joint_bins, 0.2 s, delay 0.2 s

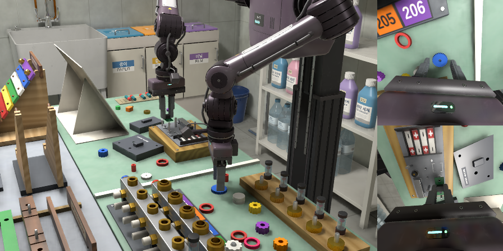R joints 99 13 -116 91 -66 8 -104, 473 -30 96, 0 0 -100, 100 2 0, 16. L joints 98 54 -128 94 -58 3 -71, 470 334 31, 0 0 -100, -33 -94 0, 53. Torso joints 754. Base. Camera 981 1291 613, -38 -85 -37, -91 40 0

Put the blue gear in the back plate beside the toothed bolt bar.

128 129 128 129 128 128 128 22 128 128 128 128 128 128 128 122 128 128 128 128
